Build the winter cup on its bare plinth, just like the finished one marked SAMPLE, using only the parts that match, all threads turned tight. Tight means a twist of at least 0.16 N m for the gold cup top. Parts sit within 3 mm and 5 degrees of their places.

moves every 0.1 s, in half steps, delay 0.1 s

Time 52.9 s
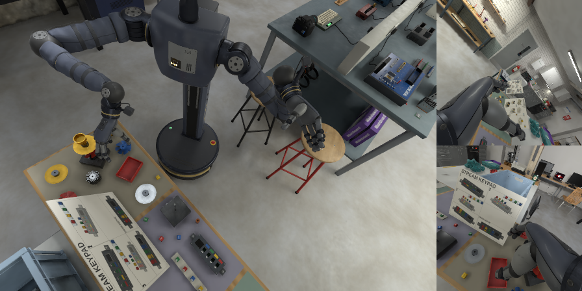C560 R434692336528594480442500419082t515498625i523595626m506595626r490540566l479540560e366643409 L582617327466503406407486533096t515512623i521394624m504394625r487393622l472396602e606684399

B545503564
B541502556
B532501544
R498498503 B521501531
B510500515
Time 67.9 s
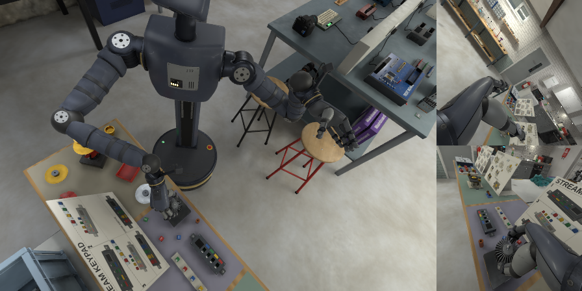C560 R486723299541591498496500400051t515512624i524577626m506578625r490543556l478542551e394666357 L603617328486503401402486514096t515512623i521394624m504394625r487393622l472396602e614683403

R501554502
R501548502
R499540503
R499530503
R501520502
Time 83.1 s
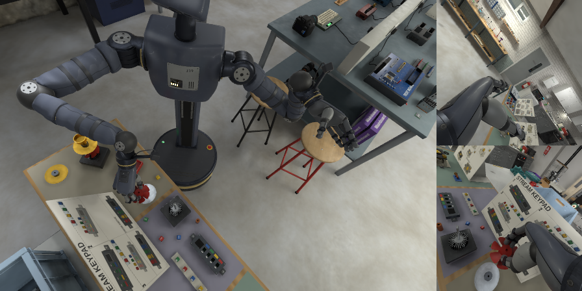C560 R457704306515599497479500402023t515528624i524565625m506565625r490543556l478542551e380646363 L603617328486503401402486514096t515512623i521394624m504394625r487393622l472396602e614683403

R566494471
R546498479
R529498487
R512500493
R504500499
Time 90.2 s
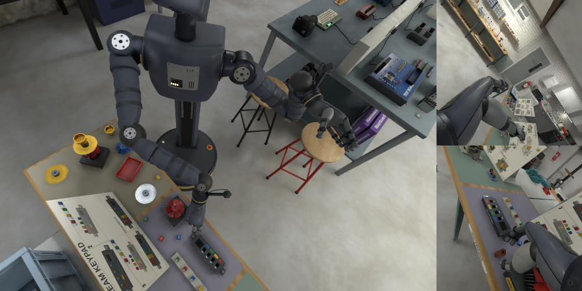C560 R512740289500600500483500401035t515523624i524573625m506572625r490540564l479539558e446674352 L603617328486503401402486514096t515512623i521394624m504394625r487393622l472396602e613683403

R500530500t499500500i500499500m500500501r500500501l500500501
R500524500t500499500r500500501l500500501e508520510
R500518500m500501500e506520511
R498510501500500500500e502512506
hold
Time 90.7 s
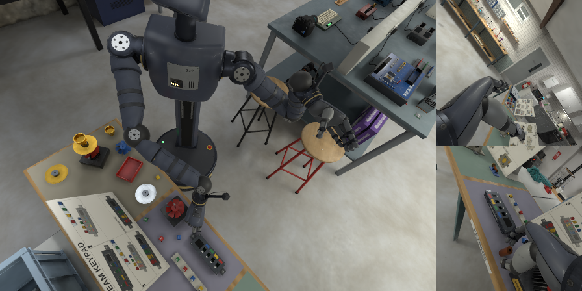C560 R512746289500600500483500401034t515523624i524571625m506572625r490540566l479539560e448678355 L603617328486503401402486514096t515512623i521394624m504394625r487393622l472396602e613683403

hold
hold
R500500500t500504500i500495500m500495500
hold
Rt500504500i500495500m500495500
Rt500504500i500495500m500495500
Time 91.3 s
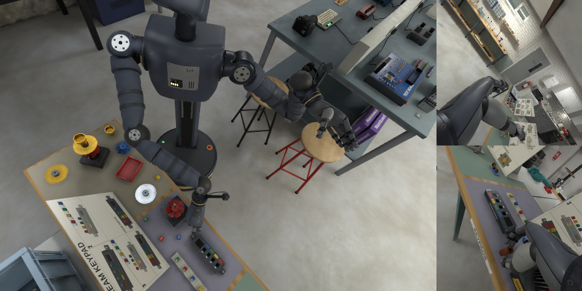C560 R512747289500600500483500401026t515526624i524567625m506567625r490540566l479539560e448678355 L603617328486503401402486514096t515512623i521394624m504394625r487393622l472396602e613683403

Ri500495500m500495500
Rt500504500i500495500m500495500
Rt500504500i500495500m500495500
Rt500504500i500495500m500495500
Rt500504500i500495500m500495500
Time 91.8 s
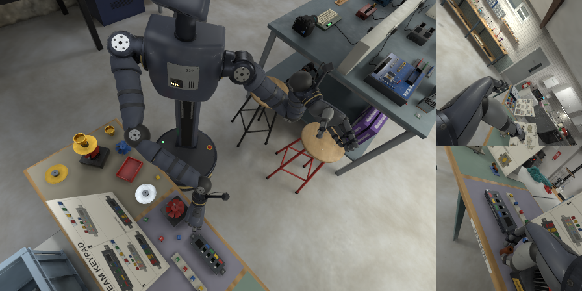C560 R512747289500600500483500401013t515531624i524559626m506559626r490540566l479539560e448678355 L603617328486503401402486514096t515512623i521394624m504394625r487393622l472396602e613683403

Rt500499500i500495500m500499500
Rt500503499i499498499m500498499
Rt500508498i499498499m500497498r500500497l500500498
Rt500507498i499500499m500498499
Ri500499499r500500497l501500497
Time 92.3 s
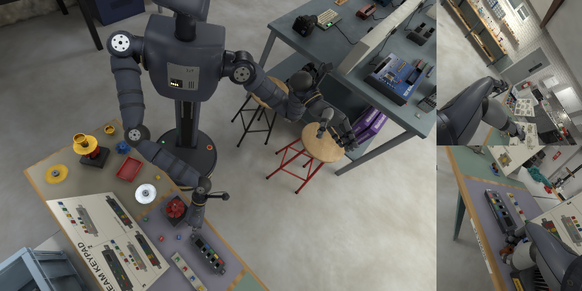C560 R512747289500600500483500401011t515532624i524557626m506558625r490540564l479539558e448678355 L603617328486503401402486514096t515512623i521394624m504394625r487393622l472396602e613683403

Rt500504499i500498499r500500497
Rl501501498
hold
R500486500t500505499m500497499r500501498l500501498
R500462500
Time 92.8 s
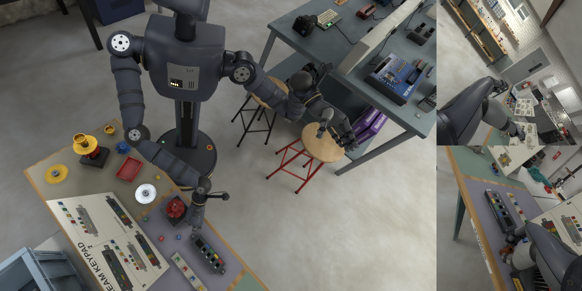C560 R512746289500600500483500401011t515532624i524557625m506558626r490540561l479540555e448678354 L603617328486503401402486514096t515512623i521394624m504394625r487393622l472396602e613683403

R493436494m500497498
R483418487500498500500i499497499m500496498r500501499
R468406478t501506498r500501499l500501499e457456477
R457404471502496499500r500501498e453450477
R448408474502496499500l500500499e446450480
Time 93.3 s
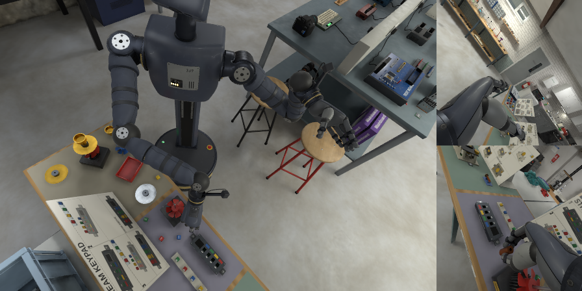C560 R506724285500600500485500401010t516533624i524557625m506558625r490542559l479541553e438668349 L603617328486503401402486514096t515512623i521394624m504394625r487393622l472396602e613683403

R441412485500496500500l500500499
R432422506500494500500
R424436532501494502500
R427456550500494500500
R438474557
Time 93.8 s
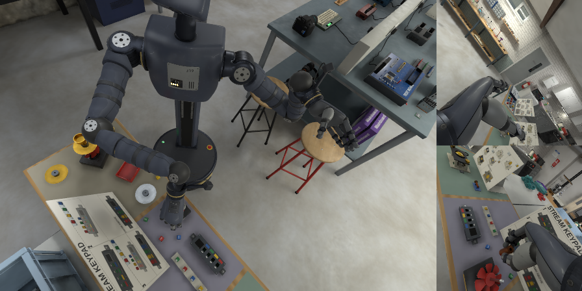C560 R487704289500600499490499400010t516533624i524557625m506558625r490542558l478541552e416660348 L603617328485503401402486514096t515512623i521394624m504394625r487393622l472396602e613683403

R455488551503498501500e439494514
R473496536503498501500
R484498521
hold
hold
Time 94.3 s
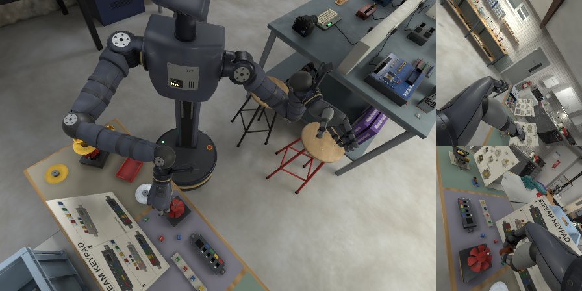C560 R480702297500600500492500400010t516533624i524557625m506558625r490542558l478541552e405660351 L603617328486503401402486514096t515512623i521394624m504394625r487393622l472396602e614683403

hold
hold
hold
R513502506
R525504510
R529506510
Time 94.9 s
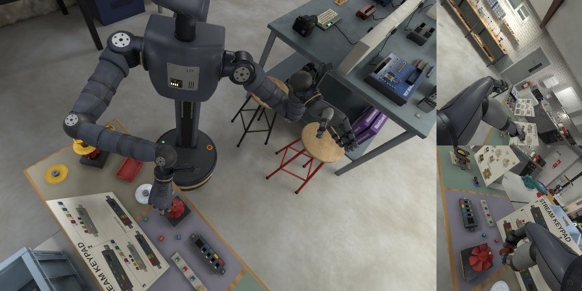C560 R482703298500600500492500400010t516533624i524557625m506558625r490542558l478541552e408660350 L603617328486503401402486514096t515512623i521394624m504394625r487393622l472396602e614683403

R524504508
R517502506
R510502505
R505506502500498500500
R501508502
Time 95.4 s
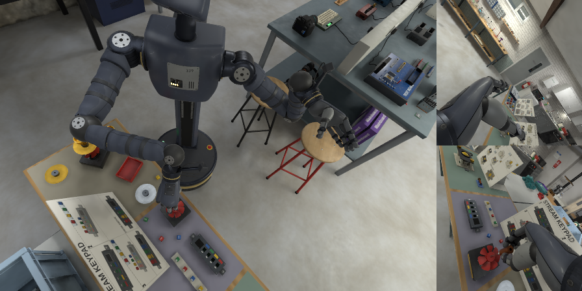C560 R487704300500600500492500400010t516533624i524557625m506558625r490542558l478541552e411661349 L603617328486503401402486514096t515512623i521394624m504394625r487393622l472396602e614683403

R500508500
R500508500
R500510500
R498510501
Rt499506499
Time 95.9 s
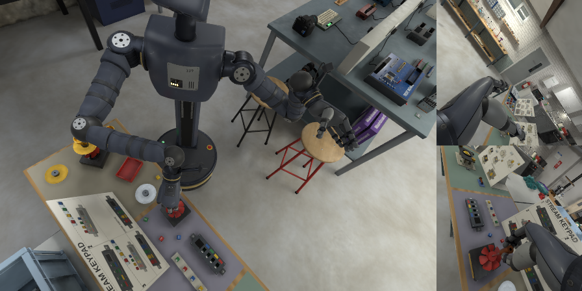C560 R487707300500600500493500400010t516533624i524557625m506558625r490542558l478541552e411663350 L603617328486503401402486514096t515512623i521394624m504394625r487393622l472396602e614683403

hold
R501500502
hold
hold
hold
R500516500
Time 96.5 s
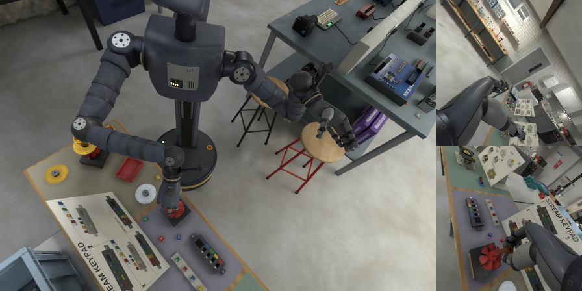C560 R487707300500600500493500400010t515533624i524557625m506558625r490542558l478541552e411663350 L603617328486503401402486514096t515512623i521394624m504394625r487393622l472396602e614683403

R500534500
R500544500e501516504
R500546500e501514504
R499542503
R498534501
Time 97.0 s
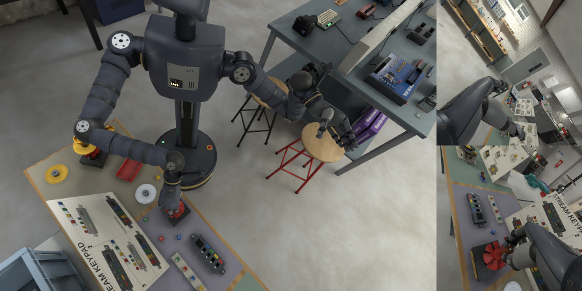C560 R487718300500600500493500400010t515533624i524557625m506558625r490542558l478541552e411668351 L603617328486503401402486514096t515512623i521394624m504394625r487393622l472396602e614683403

R500526500
R501520502
hold
R500502500t501505499i500498500m500497499
Rt500502500i500499500m500499500
R500500500t500499500i500501500m500501500
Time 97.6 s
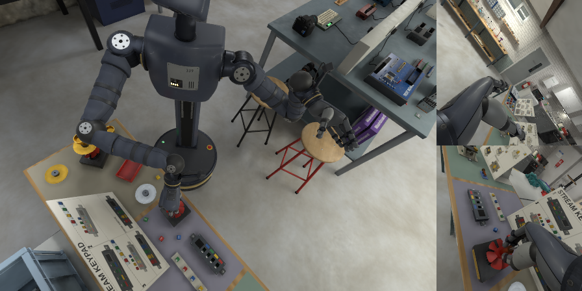C560 R487723300500600500493500400012t515531625i524558625m506559626r490542558l478541552e412670352 L603617328486503401402486514096t515512623i521394624m504394625r487393622l472396602e614683403

Rt500498500i500502500m500502500
Rt500497500i500504500m500503500
R500498500t500496500i500505500m500504500
Rt500489500i500513500m500513500r500500502l500498502
Ri500512500m500512500l501498503
Rt500494500r500499506l500499502
Rl500500502
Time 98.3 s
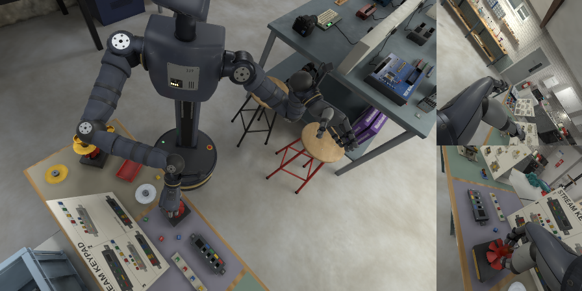C560 R487723300500600500493500400037t515521625i524572625m506572626r490542560l479539555e412670352 L603617328486503401402486514096t515512623i521394624m504394625r487393622l472396602e614683403

Rr500499505
R500488500l500500502
R498468501
R498444501l501500502
R498426501
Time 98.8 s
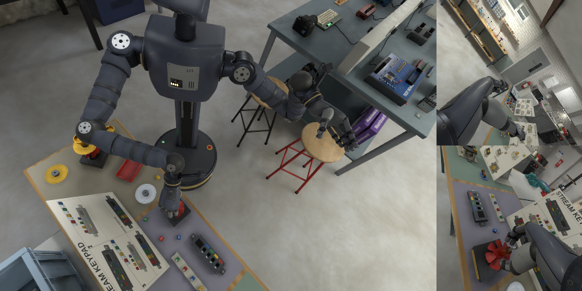C560 R487718300500600500492500400039t515520625i524573625m506574626r490540566l478539557e411667351 L603617328486503401402486514096t515512623i521394624m504394625r487393622l472396602e614683403

R478426499500502496500t500493500i500508500m500507500l500500502e475462496
R447438496500504489500e442470511
R421452493499506485500l500500501e420484525
R409462495498506484500e409492538
R409466495498506484500e412494543
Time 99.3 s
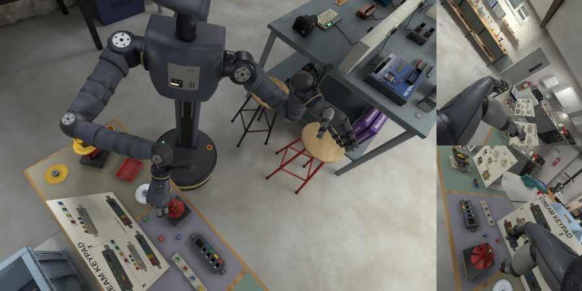C560 R475701299508600499489500401052t514513625i524581625m506580626r490540566l478539559e395661355 L603617328486503401402486514096t515512623i521394624m504394625r487393622l472396602e613684403

R415470495499506485500e422492544
R430474496500506487500
R445480497498504490500
R465488498500502494500
hold
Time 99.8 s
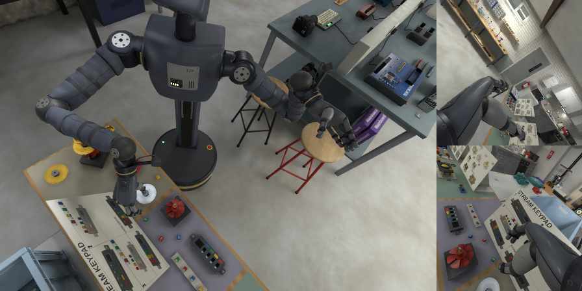C560 R455694298520598497484500401053t514513625i524581625m506581626r490540566l479539559e380659365 L603617328486503401402486514096t515512623i521394624m504394625r487393622l472396602e613683403

R497500499
hold
hold
B495500494
B483500480
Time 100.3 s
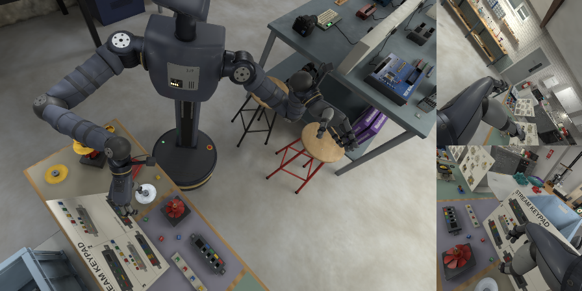C560 R455694298521598497484500401053t514513625i524581625m506581626r490540566l479539559e379659366 L603617328486503401402486514096t515512623i521394624m504394625r487393622l472396602e613683404

L498498505 B468501462
R496492512 L496494512 B456502445
B450503438
B450503439
L501502497 B456503448
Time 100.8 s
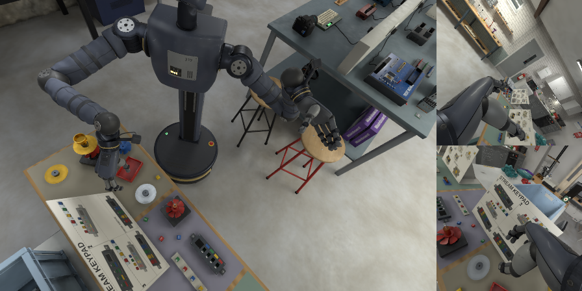C560 R433693327520598493468500405053t514513625i524581625m506581626r490540566l479539559e370659411 L585616332469503405406486530096t515512623i521394624m504394625r487393622l472396602e607683404

B468502462
R503504491 L505506489 B484501482
L501504492
R500506490 L500504490
hold
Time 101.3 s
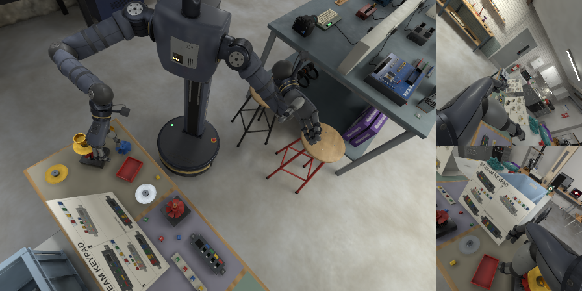C560 R424693343519598491459500409053t514513625i524581625m506581626r490540566l479539559e369659428 L575617334460503408409486539096t515512623i521394624m504394625r487393622l472396602e605683404

hold
hold
hold
hold
hold
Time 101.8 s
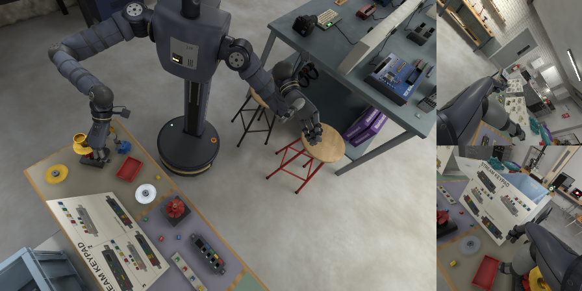C560 R424693343519598492459500409053t514513625i524581625m506581626r490540566l479539559e369659427 L576617334461503408409486539096t515512623i521394624m504394625r487393622l472396602e605683404

hold
R476498497
R450498491499502498500
R425498484499504498500
R406500481499504498500
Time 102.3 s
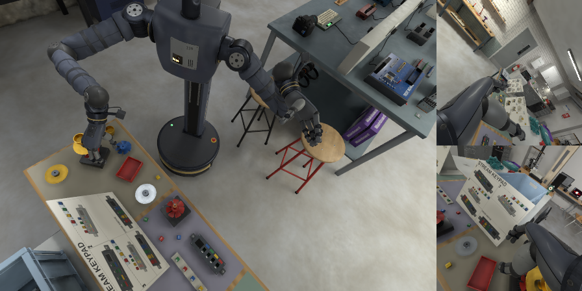C560 R417693341520598491458500409053t514513625i524581625m506581626r490540566l479539559e366659431 L576617334461503408409486539096t515512623i521394624m504394625r487393622l472396602e605683404

R396506481498504497500
R394512482498506497500
R395520486499506498500e483496532
R394528489499504498500
R398538494498506497500
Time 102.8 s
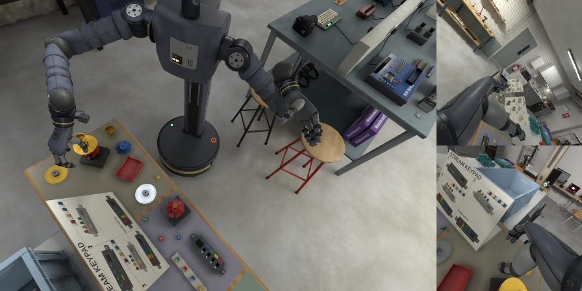C560 R389696336521597489455500411053t514513625i524581625m506581626r490540566l479539559e362659440 L576617334461503408409486539096t515512623i521394624m504394625r487393622l472396602e605683404

R401550499498506497500
R407560504497506500500
R413566508497506500500
R420574512498504497500
R427580515498504497500
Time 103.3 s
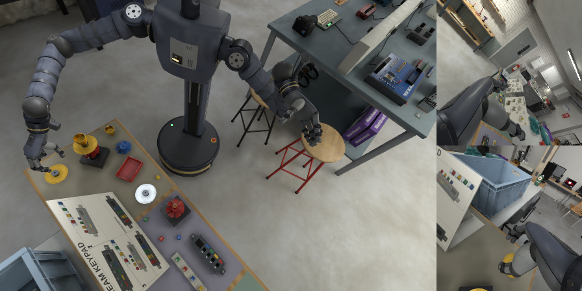C560 R363712337523596487450500413053t514513625i524581625m506581626r490540566l479539559e361664445 L576617334461503408409486539096t515512623i521394624m504394625r487393622l472396602e605683404

R435584519497506500500e503522510
R441584520
R448576520499504498500
R459564514499504498500
R471546511
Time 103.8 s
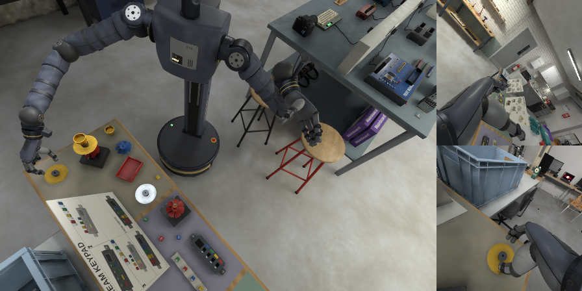C560 R346734341525596485447500415053t514513625i524581625m506581626r490540566l479539559e363671446 L576617334461503408409486539096t515512623i521394624m504394625r487393622l472396602e605683404

R481530508
R491514504
hold
hold
hold
hold
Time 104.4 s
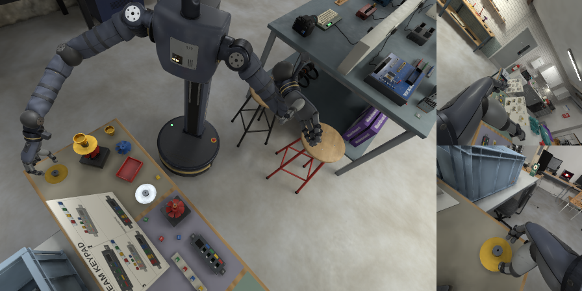C560 R343740343524596484447500415053t514513625i524581625m506581626r490540566l479539559e364673446 L576617334461503408409486539096t515512623i521394624m504394625r487393622l472396602e605683404

R510510490
R518522480t501504500i500496500m500496500
R517530483t501506499i500498500m500497499
R510530490t500503500i500497500m500497500
R505526497t500503500m500498500
